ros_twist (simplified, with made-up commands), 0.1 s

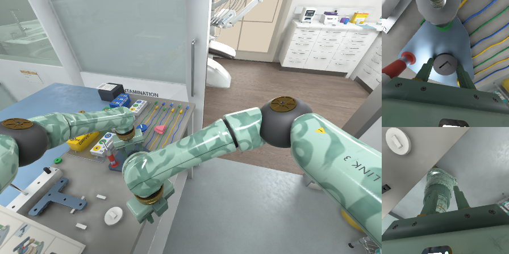R 304 99 100, -1 0 -100, 72 -69 0, 40. L 571 250 34, 0 0 -100, 40 -92 0, 56. Base. Head 0 42. Camera 114 0 607, 74 0 -67, 0 -100 0

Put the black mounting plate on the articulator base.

right_twist: {linear: {x: 0.000, y: 0.000, z: 0.000}, angular: {x: 0.00, y: 0.00, z: 0.00}}
right_gripper: {position: 0.040}
left_twist: {linear: {x: 0.000, y: 0.000, z: 0.000}, angular: {x: 0.00, y: 0.00, z: 0.00}}
left_gripper: {position: 0.070}
cmd_vel: {linear: {x: 0.000, y: 0.000}, angular: {z: 0.00}}
head: {pan: 0.00, tilt: 0.00}
